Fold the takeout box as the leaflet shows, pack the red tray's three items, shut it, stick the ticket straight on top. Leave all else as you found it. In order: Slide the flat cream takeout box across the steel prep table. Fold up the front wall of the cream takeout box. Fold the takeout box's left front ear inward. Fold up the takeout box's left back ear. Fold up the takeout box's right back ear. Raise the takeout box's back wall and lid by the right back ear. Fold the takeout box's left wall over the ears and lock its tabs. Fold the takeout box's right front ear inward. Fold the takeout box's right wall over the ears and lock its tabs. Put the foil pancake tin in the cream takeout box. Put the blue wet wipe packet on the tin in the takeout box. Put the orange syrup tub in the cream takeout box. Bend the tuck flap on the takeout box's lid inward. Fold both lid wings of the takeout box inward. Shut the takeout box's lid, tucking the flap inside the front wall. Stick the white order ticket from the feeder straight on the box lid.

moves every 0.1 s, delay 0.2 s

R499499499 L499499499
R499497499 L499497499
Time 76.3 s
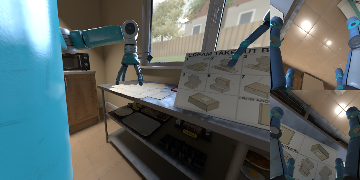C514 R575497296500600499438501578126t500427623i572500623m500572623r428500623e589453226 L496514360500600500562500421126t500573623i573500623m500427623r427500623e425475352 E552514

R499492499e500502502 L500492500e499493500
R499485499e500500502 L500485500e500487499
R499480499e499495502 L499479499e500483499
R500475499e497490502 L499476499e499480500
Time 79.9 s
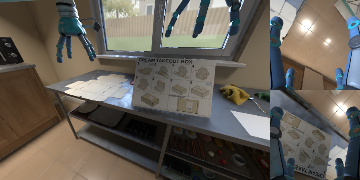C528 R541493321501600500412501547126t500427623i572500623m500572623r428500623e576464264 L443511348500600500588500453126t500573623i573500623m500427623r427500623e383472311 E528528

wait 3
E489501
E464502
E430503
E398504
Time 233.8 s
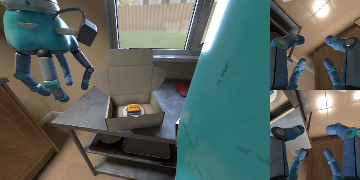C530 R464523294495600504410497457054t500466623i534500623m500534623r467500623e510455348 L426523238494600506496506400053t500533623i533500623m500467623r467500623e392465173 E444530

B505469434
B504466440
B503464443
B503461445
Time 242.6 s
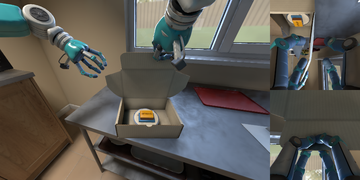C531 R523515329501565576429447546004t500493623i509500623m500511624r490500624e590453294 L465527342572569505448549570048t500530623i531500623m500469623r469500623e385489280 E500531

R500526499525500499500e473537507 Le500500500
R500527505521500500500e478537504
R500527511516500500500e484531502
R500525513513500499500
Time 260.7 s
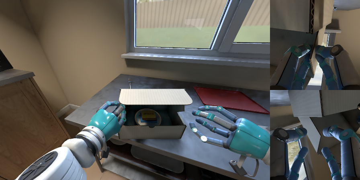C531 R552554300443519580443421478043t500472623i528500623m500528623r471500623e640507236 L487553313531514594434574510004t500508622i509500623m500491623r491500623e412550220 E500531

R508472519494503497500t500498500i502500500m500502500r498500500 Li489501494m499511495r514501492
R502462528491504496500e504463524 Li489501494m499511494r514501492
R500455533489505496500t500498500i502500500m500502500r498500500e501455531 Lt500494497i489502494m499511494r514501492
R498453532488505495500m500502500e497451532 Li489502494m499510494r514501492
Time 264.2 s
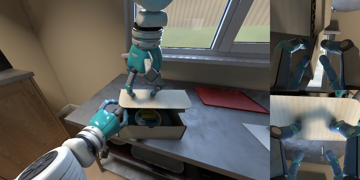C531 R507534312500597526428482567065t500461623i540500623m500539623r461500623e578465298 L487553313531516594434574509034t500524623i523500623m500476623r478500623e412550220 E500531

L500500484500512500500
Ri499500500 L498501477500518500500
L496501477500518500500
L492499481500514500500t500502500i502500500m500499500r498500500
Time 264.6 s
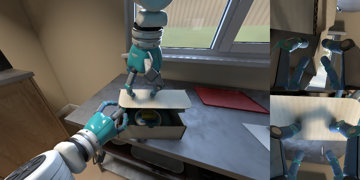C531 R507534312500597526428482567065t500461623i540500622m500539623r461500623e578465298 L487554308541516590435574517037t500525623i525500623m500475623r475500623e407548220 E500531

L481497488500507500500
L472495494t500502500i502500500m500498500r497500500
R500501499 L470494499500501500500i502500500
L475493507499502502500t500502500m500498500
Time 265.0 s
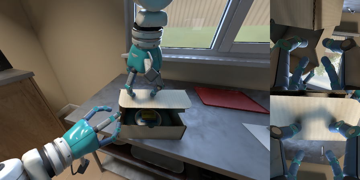C531 R507534312500597525428482567065t500461623i540500623m500539623r461500623e578465298 L481553301556516581439574528039t500527623i527500623m500474623r474500623e392542219 E500531

R500502499500501500500 L484490521499505506500t500501500
R500502500 L491487537499508511500t500502500i501500500m500498500r498500500
R500502500 L494485551498510515500t500501500i501500500e482456575
R500502500 L496484559497511517500t500502500i502500500m500498500r498500500e490449575
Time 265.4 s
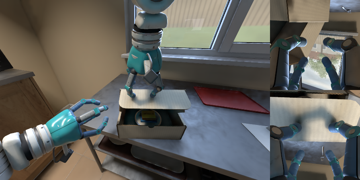C531 R507535312500597526428482567065t500461623i539500623m500539623r461500623e578466298 L473550307559520578436570531043t500528623i528500623m500472623r472500623e381533225 E500531

R500502499 L498485559496513518500e498444572
R500502499500501500500 L499489556496514518500t500502500i502500500m500498500r498500500e506438568
R500502499 L503497549496513518500e516440561
R500502499i501500501 L507505543496513518500e528442556
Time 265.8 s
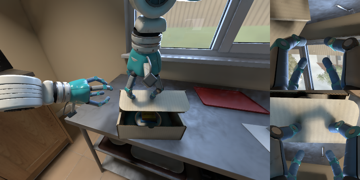C531 R507536312500597525428482567065t500461623i539500623m500539623r461500623e577466298 L472545332565539565426554541047t500530623i530500623m500470623r470500624e376513257 E500531

Rt500499501 L510511533497513517500t500501500i502500500m500499500r499500500e535450548
R501501499i502500501 L511516523498511515500m500499500
R501501499t500500499 L512521515497509513500
R500501499t500500499 L513521513497509513500t500501500i501500500m500498500r498500500
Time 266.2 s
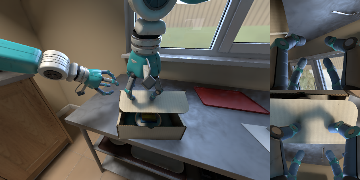C531 R507537312500597525429482568066t500460624i539500623m500539623r461500623e577467298 L475549349563558551424537553050t500532623i531500623m500469623r469500624e386488281 E500531

R500502499500501500500i502500500 L512522512498509513500i501500500
L510521512499508513500t500501500e576471521
R501501500i503500500 L510521511498508513500
R500501499 L511521506499506509500e552505504
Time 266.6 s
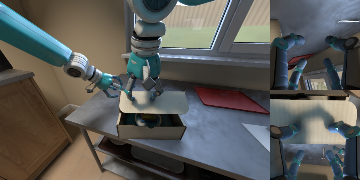C531 R507537311500597525429482568066t500460623i539500623m500539623r461500623e577467298 L481560354558571540426525563052t500533623i533500623m500467623r467500624e411472295 E500531

R500503499501501500500 L513521501500502504500e517522500
R499507500503501499500 L510521495
R500512501505500499500i501500501 L509516493
R501514501507500500500 L506509494
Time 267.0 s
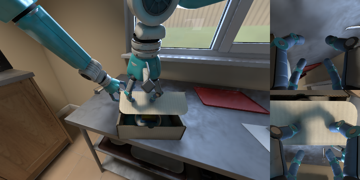C531 R507538311500597526430482569066t500460623i540500623m500539623r461500623e577468298 L487570356553577535428518567053t500533623i533500623m500467623r467500624e433472298 E500531

R501515502509500500500
R500516501512500499500t500500501
R501517500514500499500t500501501i499500500e489509500
R500516497513500500500i498500500e490509500
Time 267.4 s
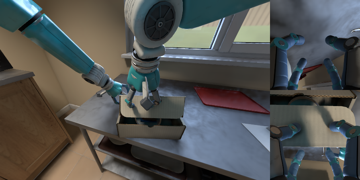C531 R507544312501593536430475566066t500460623i542500623m500539623r461500623e576471298 L488573356552577536428518566052t500533623i533500623m500468623r467500624e434476298 E500531

R500514494511500501500 Lm500498499
R500513492507500500500t500502500i498500500
R500513491505500500500i498500500
R500513490i497500500 Lm500497500
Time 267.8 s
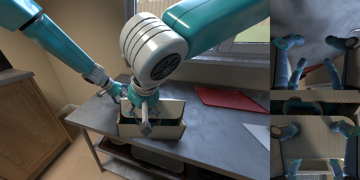C531 R507551310501586552429464561067t500459623i541500624m500540623r461500623e571475298 L488573356552578535428519566051t500533623i533500623m500469623r467500624e434476298 E500531

R500512490t500503500
R500509493r501500499 L501501497m500497500
Rt500503500i496500499 Lm500497501
Rm500498500
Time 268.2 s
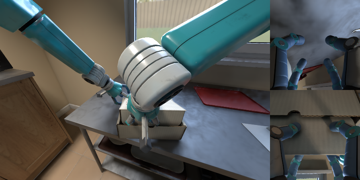C531 R507556307501584554429462560068t500459624i541500624m500541623r459500624e569480297 L488573355552578535428518567052t500533623i533500623m500467623r467500624e434476298 E500531

Rt500503499m500497500
Rt500500499i499500499m500501500r499500500 Lm500499500
R504501496497500500500t500499499i500500499
R509504492493500500500i501500500
R509508489492500500500t500499500
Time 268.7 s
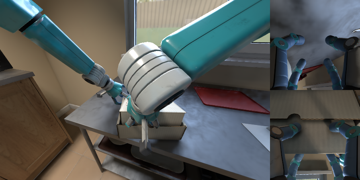C531 R507557306501584554430462560068t500460623i541500623m500542623r459500623e569481297 L489573355552578535428518567054t500533623i533500623m500466623r467500624e434476298 E500531

R506511488493500500500t500498500i502500500 L499498500m500502500r501500499
R503512489495500500500r501500500 L495490502
R501512492497500500500i501500500 L490479506t500499500i499500500m500503500r501500500
R500512494498500500500 L483471509501500502500t500497499i495500499m500504499r504500499
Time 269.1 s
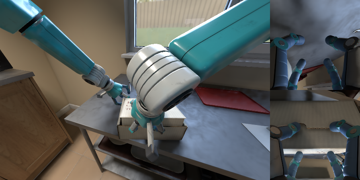C531 R510560302501589546430468563072t500458623i542500623m500544623r456500623e573482297 L489573355552578535428518567054t500533623i533500623m500465623r467500623e434476298 E500531

R500512497498500500500m500498500e498505499 L476469510503501504500t500499500i499500500m500501500r501500500
R500508498 L466474511508503509500
L456482510513505515500i501500500m500500501
Rr502500501 L449485509517507520500
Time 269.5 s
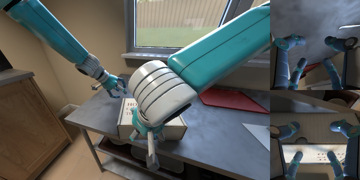C531 R510566300501590543430470564073t500457623i543500623m500544623r456500623e572486296 L481563359550578537428514568049t500531623i530500623m500469623r470500623e431466298 E500531

L446483509518507522500t500499500m500501500
Rm500497500 L445480508516507524500t500497499i495500499m500506498r505500499
L445476506514507525500t500499500i499500500m500501499r501500500e484475492
Rr503500500 L446472503513507526500e483476491
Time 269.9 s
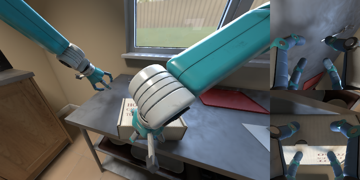C531 R510567300501590543430470564073t500457623i543500623m500544623r456500623e572486296 L460556364532579552435478573050t500532623i531500623m500469624r469500623e416459296 E500531

L446470501512506526500r498500501e474480487
Rr504500500 L446467498510505527500e471481484
L449464496507503528500t500499500r499500500e473482483
L451463493505502527500t500497499i495500499m500504499r505500498e472485481
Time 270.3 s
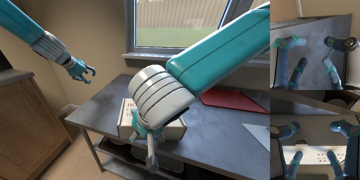C531 R510567300501590543429470564073t500457623i543500623m500543623r456500623e572486296 L435545366508575566459442570047t500531623i530500623m500470623r470500623e406450291 E500531

L451462491505502526500t500499500i500500501m500500501r501500500e468489478
L452461489504502526500i501500500e466493475
Rr504500500 L454460486502500526500i502500501m500499501e466496473
L455460483500498526500e468500473
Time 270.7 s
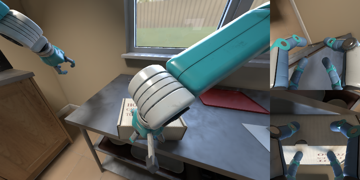C531 R510567300501590543429470564072t500457623i543500623m500543623r456500623e572486296 L412529364482565574490424564044t500529622i528500623m500471622r472500622e393443282 E500531

Rr505500499 L456459481499497525500e470501472
L459460480499497523500e474500472
L462463480499497522500e482494475
Rm500497500 L470470484499498518500e488495481
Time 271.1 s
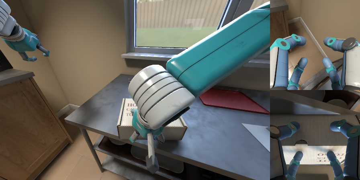C531 R510567300501590543430470564072t500457623i543500623m500543623r456500623e572486296 L391511357457552574519425564046t500530623i530500624m500470623r471500623e378442270 E500531

Rr504500500 L479478490500498513500e489501486
L488488494e493504492
L496496497500499502500
L500498499500500501500
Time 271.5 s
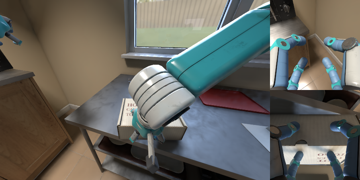C531 R510567300501590543430470564072t500457623i543500623m500543623r457500623e572486296 L377498350442539572536433565046t500530623i530500624m500470623r471500623e371441261 E500531

hold
L500499500
R502500504r503500501
R503500510
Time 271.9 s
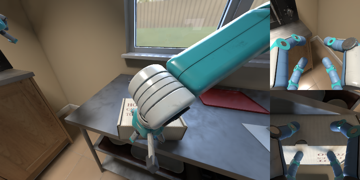C531 R510566300501590543430470564072t500457623i543500623m500543623r457500623e572486296 L376497350441538571537434565046t500530623i530500624m500470623r471500623e371441260 E500531

R504501514
R505500515t500501501m500498500r501500501
R504492510t500501500i499500500
R503481504i498500500
